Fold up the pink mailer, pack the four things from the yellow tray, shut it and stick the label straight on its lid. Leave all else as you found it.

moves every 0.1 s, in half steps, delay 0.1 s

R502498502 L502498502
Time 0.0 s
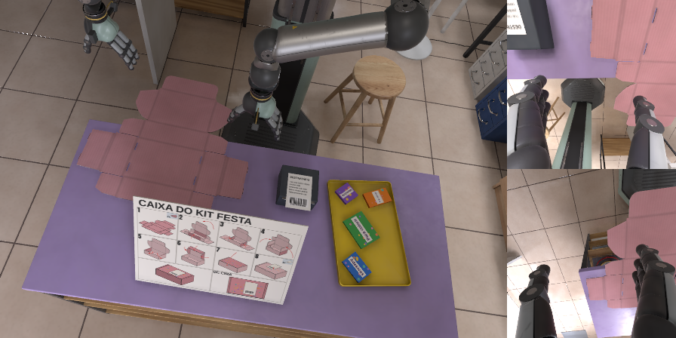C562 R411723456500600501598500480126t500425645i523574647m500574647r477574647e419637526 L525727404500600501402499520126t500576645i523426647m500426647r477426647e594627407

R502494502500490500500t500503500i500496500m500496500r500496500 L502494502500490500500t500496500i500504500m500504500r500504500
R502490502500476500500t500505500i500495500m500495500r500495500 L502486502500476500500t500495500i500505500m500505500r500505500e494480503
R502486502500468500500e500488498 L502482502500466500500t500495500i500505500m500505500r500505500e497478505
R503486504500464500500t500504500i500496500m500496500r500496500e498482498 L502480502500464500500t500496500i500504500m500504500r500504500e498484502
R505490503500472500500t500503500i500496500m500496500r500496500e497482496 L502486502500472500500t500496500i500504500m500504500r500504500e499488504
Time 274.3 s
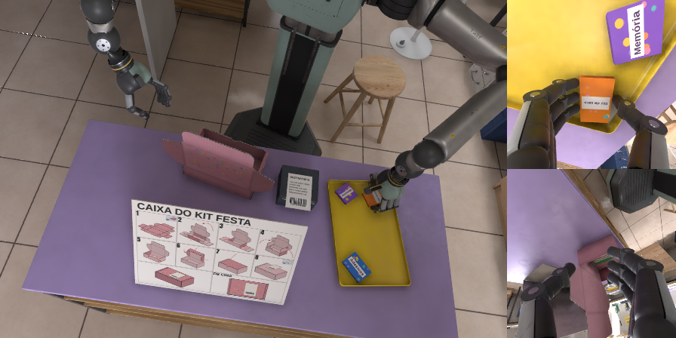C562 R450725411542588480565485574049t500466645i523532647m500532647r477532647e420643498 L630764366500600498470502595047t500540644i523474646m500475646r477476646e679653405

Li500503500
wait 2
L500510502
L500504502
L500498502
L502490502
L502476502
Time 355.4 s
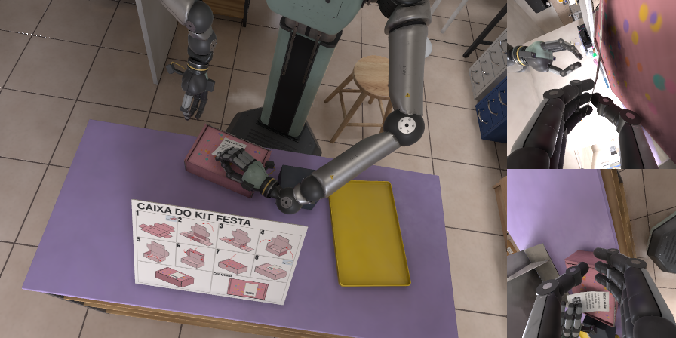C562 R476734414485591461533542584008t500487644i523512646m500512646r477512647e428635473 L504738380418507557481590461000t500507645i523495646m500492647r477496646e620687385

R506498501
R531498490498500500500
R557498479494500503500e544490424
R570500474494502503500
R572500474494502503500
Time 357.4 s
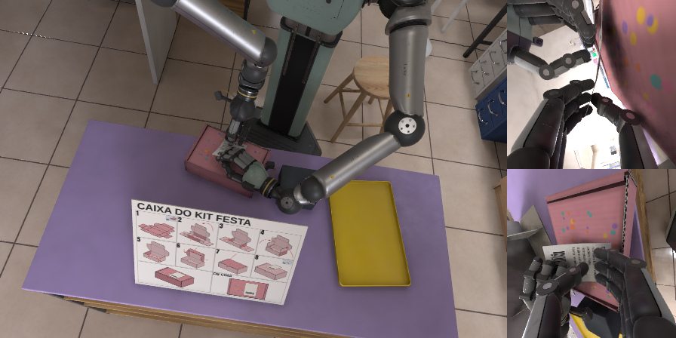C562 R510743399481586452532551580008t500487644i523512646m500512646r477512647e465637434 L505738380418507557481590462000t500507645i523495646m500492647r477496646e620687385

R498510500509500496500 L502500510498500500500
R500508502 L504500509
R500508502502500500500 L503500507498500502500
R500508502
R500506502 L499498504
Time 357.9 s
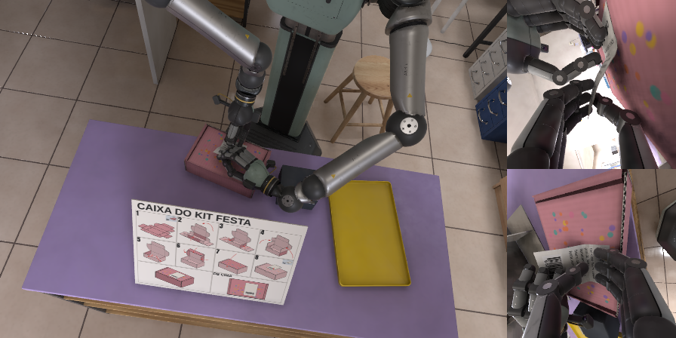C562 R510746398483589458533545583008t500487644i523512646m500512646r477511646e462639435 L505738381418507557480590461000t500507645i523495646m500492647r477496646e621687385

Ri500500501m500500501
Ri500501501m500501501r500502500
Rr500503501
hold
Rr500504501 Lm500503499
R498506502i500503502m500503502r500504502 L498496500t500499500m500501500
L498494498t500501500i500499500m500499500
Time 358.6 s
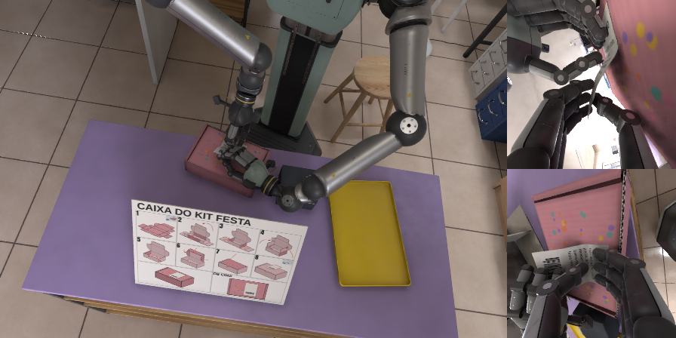C562 R510747398483589458533545583006t500487645i523511646m500511646r477510646e463639435 L505738381418506557480590461000t500507645i523495646m500492647r477496646e621688385

R498508502 L497492496r500499500
Ri500504502m500504502r500505502 L497490494t500501500i500498500m500499500r500498500
L494490491i500498500m500498500r500498500
Ri500505502m500505502r500506502 L493488485t500502499i500496500m500496500r500496500
R501506504i500506502m500506502 L493488483498498500500t500506499i500493501m500494500r500493501
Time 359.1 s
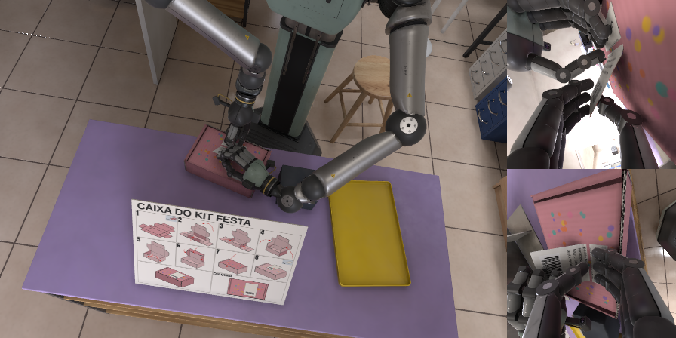C562 R510747398483589458533546582005t500487645i523509646m500509646r477510646e462640435 L505737380418507557480590461003t500511646i523493646m500490647r477495646e620687385

Ri500507502m500507502r500507502 L492488481498494500500t500508499i500492501m500493500r500491501
L494488479498492500500t500507498i500493500m500496500r500492501
Rm500508502 L497490476498490500500t500505498
Ri500507502 L507488474500490500500
Rm500507502 L521486473502488498500t500503499i500497500m500498500r500497500
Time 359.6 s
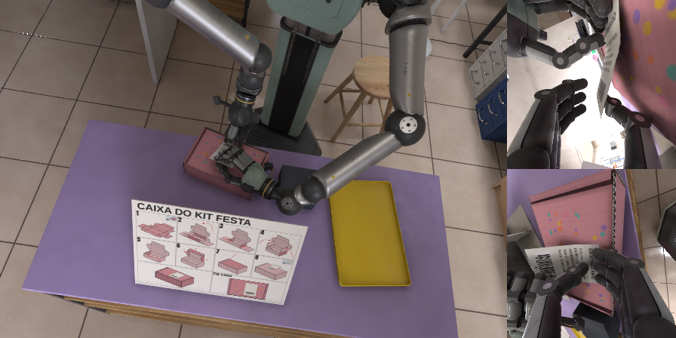C562 R510747398483589458533546582007t500487645i523511646m500511646r477512646e463640435 L503735376415507553482590459019t500520645i523485647m500484647r477485647e620687385

L550476474508484486500t500507500i500494500m500494500r500494500
L581464474514478477500t500510500i500491500m500491500r500491500e602456502
Rm500506502r500505502 L600462478514474477500t500513500i500489500m500489500r500489500
L601466486511474482500t500515500i500489500m500489500r500488500
L602470488509474482500t500517499i500488500m500489500r500488500
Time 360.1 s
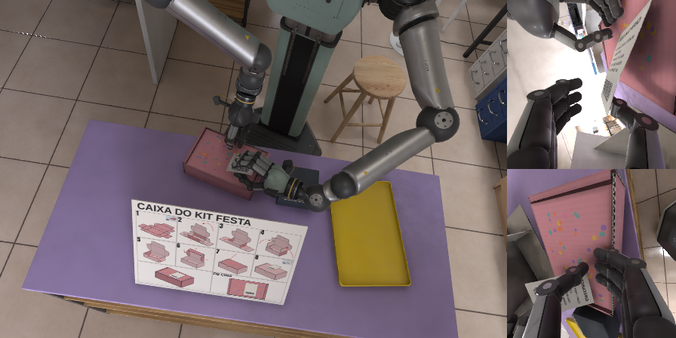C562 R510747398483589458533546583008t500487645i523512646m500512646r477512646e462640435 L519729368409515538501594465036t500529644i523476647m500476647r477476647e642679386

L602468490509474484500t500517499i500489500m500490500r500489500
Ri500505502 L605474496508478486500t500513499i500493500
L604478500506484489500
L602480502506486489500t500503500
L603480504506484491500t500499501
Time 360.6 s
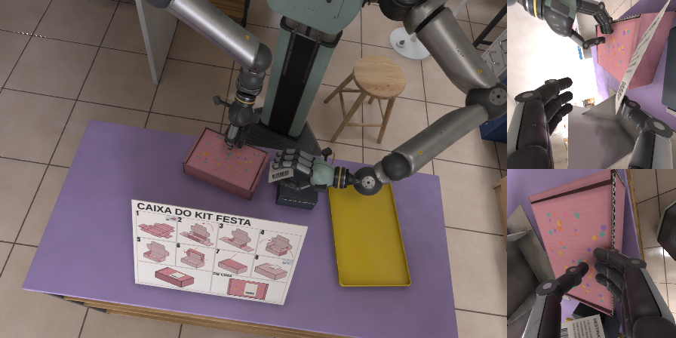C562 R510747398483589458533546583008t500487645i523512646m500512646r477512646e462640435 L547722365406527519522594474068t500549643i523463647m500463647r477462647e670668399

L603482504506484491500t500496501
L597484506504486491500t500494502
Rm500506503r500505503 L560488505t500493501
L519494502502498498500t500493501
Ri500505502 Lt500494501
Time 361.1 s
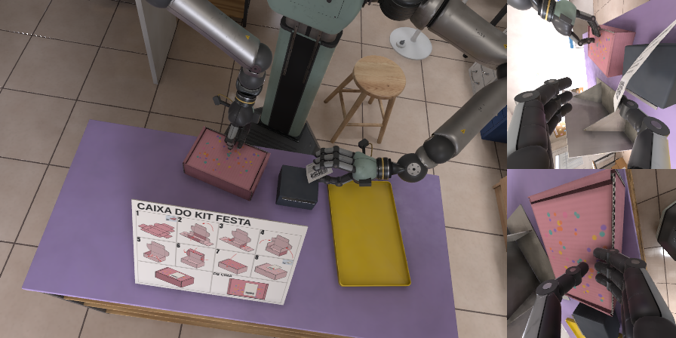C562 R510747398483589458533546583008t500487645i523512647m500512647r477512647e462640435 L572718366406534508532593482064t500544645i523463647m500463647r477462647e686657415

Rr500505502 Lt500495501
Lt500496500
Rm500506502
hold
hold
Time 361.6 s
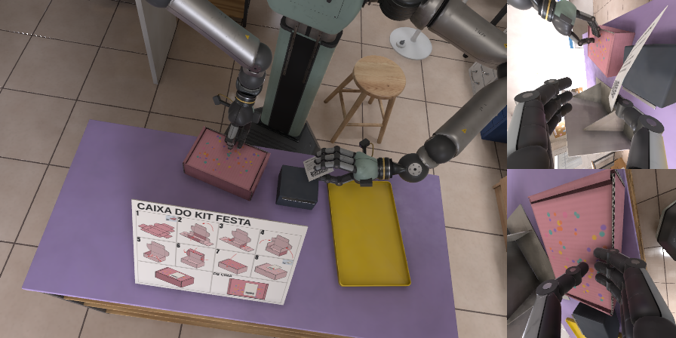C562 R510747398483589458533546583008t500487645i523512647m500512647r477512647e462640435 L572718365406534508532593483058t500538645i523463647m500463647r477462647e686657415

hold
Lt500501500
hold
hold
R491484506504504497500r500505501 L469500508498508502500t500499500i500503500m500504500r500504500
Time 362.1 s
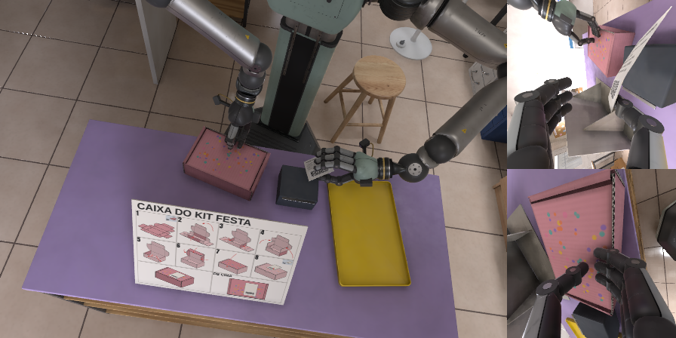C562 R510747398483589458533546583008t500487645i523512647m500512647r477512647e462640435 L572718365406534508532593483058t500538645i523463647m500463647r477462647e686657415

R482462512505508495500 L440502514498516502500t500499500i500507500m500507500r500507500
R467454517509512492500i500499499m500500499r500500499 L427504514498516502500i500510500m500510500r500510500e457520449
R454458523514518489500i500496498m500496498r500497498 L428504516498514502500i500512500m500511500r500511500
R445472523518522486500r500496499 L427502514496514503500i500512500m500512500r500512500
R439486522520524486500m500497499e450488546 L429506514498514502500i500512500m500512500r500512500
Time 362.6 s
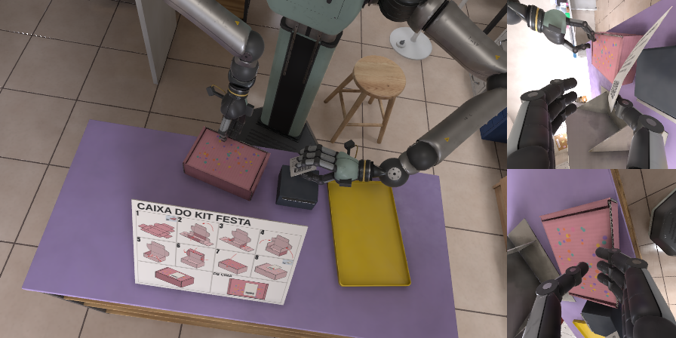C562 R502738402485593468545535582010t500487645i523514647m500514647r477514647e451633445 L556719368407532520527594478047t500538645i523474647m500474647r477473647e676663403

R436490519520526486500i500499500 L427506512498514502500i500512500m500511500r500512500
R436492519520526486500 L429506510498512502500i500505500m500506500r500506500
R435492521520526486500 L429506510498512502500m500502500
R433492521520526486500 L427504512498514502500t500492499i500501499m500503499r500502499
R435492521522524486500 L427504512496514503500t500483497i500506497m500507497r500507497
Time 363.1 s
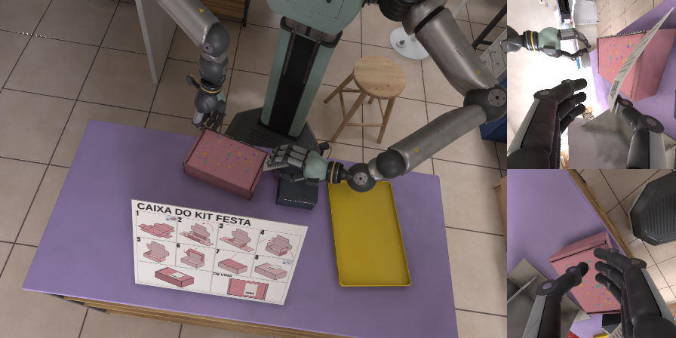C562 R487736407492599486566516574009t500487645i523512647m500513647r477512647e440632456 L539721371409530530522594474035t500538645i523484647m500485647r477484647e664668394

R441492520520522486500 L427506512498512502500t500475493i500511496m500512495r500511495
R462494514511516492500 L429506512499512504500t500478493i500510496m500511495r500510496
R487498507504506497500 L431506511498512502500t500481493i500512496m500512496r500512496e427508469
R500498502 L432510515498510502500t500487496i500510498m500510498r500510498
L436516517498508502500i500509499m500509499r500508499
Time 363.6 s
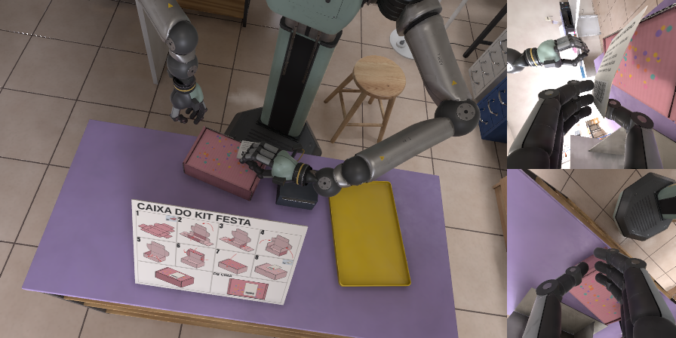C562 R475735411501600500578500563008t500487645i523512647m500513647r477512647e434633465 L519723374413528541516594470000t500512639i523496642m500497642r477496642e645673385

L443530519t500493498m500511497r500505500
L452536517498502500500t500494499i500503501r500503501
L472524512t500497501i500500502m500509498r500500502
Lt500501501i500498502m500507498r500498502
L502498502500500500500t500502501m500507498r500498502
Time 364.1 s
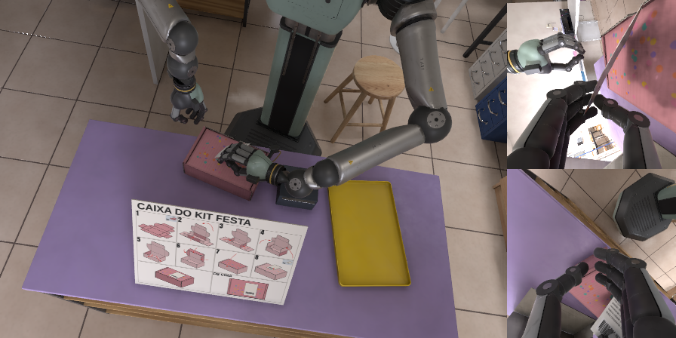C562 R475735411500600500578500563008t500487645i523512647m500513647r477512647e434633464 L505730378415527545514594468000t500512641i523501644m500499646r477504643e631678383

Lt500503502i500500501m500505499r500498502
Lt500504502i500500501m500503499r500497502
L500498500500502502500t500505502i500499501m500502499
L496500499506506509500m500501500r500498501
L492502500510512518500t500504501i500498501r500498501
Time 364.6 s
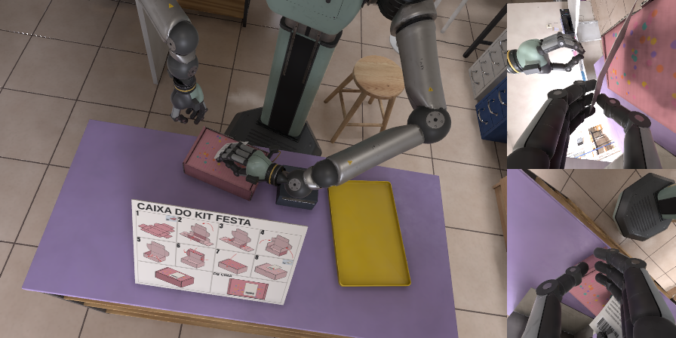C562 R475735411500600500578500563008t500487645i523512647m500513647r477512647e434633464 L505730377415527545513594469000t500517643i523500645m500501646r477501645e631678383

L491508498509518523500m500499501
L491512498504520522500t500494501i500488501m500487501r500488501
L494516501496518521500i500488501m500486501r500488501
L496518501486518523500
L498516500480516522500t500496501m500494500r500495500
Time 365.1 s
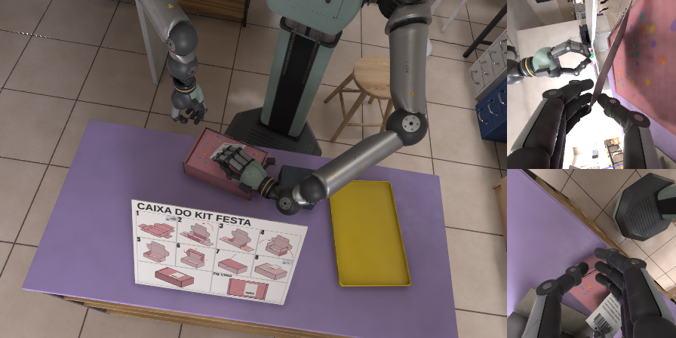C562 R475735411500600500578500563008t500487645i523512647m500513647r477512647e434633464 L503732377420509559491596473006t500516645i523492647m500493647r477492646e618684384

L498510500478512521500i500498500
L500506502479508518500
L500504502484504513500
L501500504493502507500
Lt500501499
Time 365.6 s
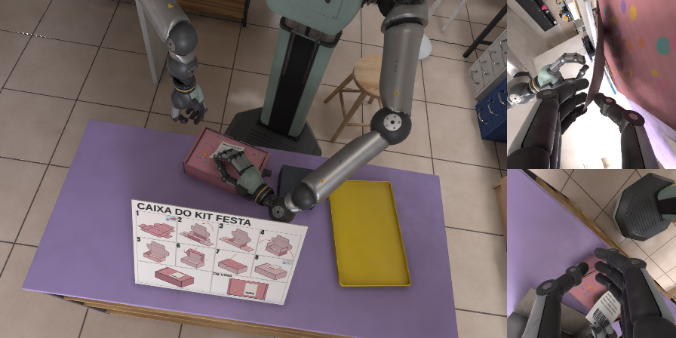C562 R475735411500600500578500563008t500487645i523512647m500513647r477512647e434633464 L502735377425506566470586458008t500512646i523487647m500487647r477487646e609685384

L502498502500500500500
Lt500502499
hold
Lt500502500
hold
